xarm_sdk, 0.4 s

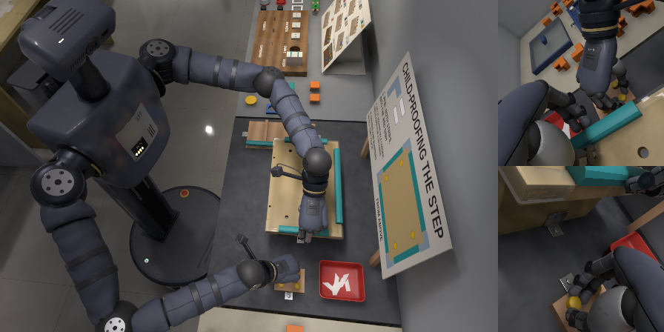R 582 -122 28, 0 0 -100, 70 72 0, 11, tips 15 32 124, 24 59 125, 7 57 125, -10 42 60, -21 41 54. L 606 -19 147, 0 -2 -100, -28 96 -2, 22, tips 14 -29 124, 23 -65 125, 6 -66 125, -10 -43 56, -22 -42 51. Base. Camera 646 -363 1035, -26 47 -85, 92 38 -7
right.set_servo_cartesian([581.9, -122.3, 28.5, -180.0, 0.0, 135.8])
right.set_gripper_position(94)
right.move_thumb(15.3, 32.3, 124.2)
right.move_index(23.7, 58.7, 124.7)
right.move_middle(6.6, 57.1, 125.1)
right.move_ring(-9.6, 41.7, 59.9)
right.move_little(-21.4, 40.5, 54.1)
left.set_servo_cartesian([606.4, -19.0, 147.3, -179.1, -0.5, -163.8])
left.set_gripper_position(191)
left.move_thumb(14.1, -28.9, 124.1)
left.move_index(22.9, -65.4, 125.5)
left.move_middle(6.2, -65.6, 124.9)
left.move_ring(-10.1, -42.7, 56.0)
left.move_little(-21.8, -41.6, 50.7)
base.move(0.0, 0.0, 0.0)

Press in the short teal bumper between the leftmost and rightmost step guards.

right.set_servo_cartesian([581.9, -123.0, 23.3, -179.9, 0.0, 135.8])
right.set_gripper_position(2)
right.move_thumb(16.2, 52.5, 118.1)
right.move_index(22.4, 49.4, 121.7)
right.move_middle(5.5, 48.7, 120.8)
right.move_ring(-10.3, 42.8, 56.3)
right.move_little(-21.5, 41.0, 52.3)
left.set_servo_cartesian([613.4, -37.2, 159.6, -180.0, -0.3, -164.4])
left.set_gripper_position(218)
left.move_thumb(15.1, -26.9, 124.0)
left.move_index(23.9, -66.4, 125.5)
left.move_middle(6.2, -65.8, 124.9)
left.move_ring(-10.0, -40.3, 62.3)
left.move_little(-21.0, -38.5, 56.2)
